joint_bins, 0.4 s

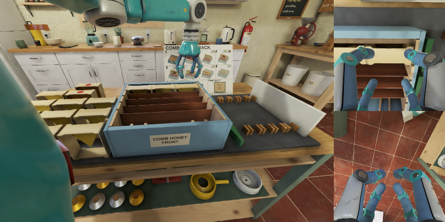R joints 53 100 -69 129 87 -68 21, 316 -424 213, 2 -2 -100, 92 38 1, 22, tips 0 -18 123, 18 0 123, 0 18 123, -18 0 123. L joints 63 47 -51 54 -106 89 22, 586 393 186, 1 0 -100, 99 11 0, 68, tips 0 41 123, 41 0 123, 0 -40 123, -41 0 123. Torso joints 527. Base. Head 46 34. Camera 137 63 359, 58 59 -56, 72 -70 0

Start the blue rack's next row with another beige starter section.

128 128 128 128 128 128 129 45 128 128 128 128 128 128 128 128 128 128 128 128 127 130 128 131 128 128 129 137 128 128 128 128 128 128 128 128 128 128 128 128 128 144 124 157 128 128
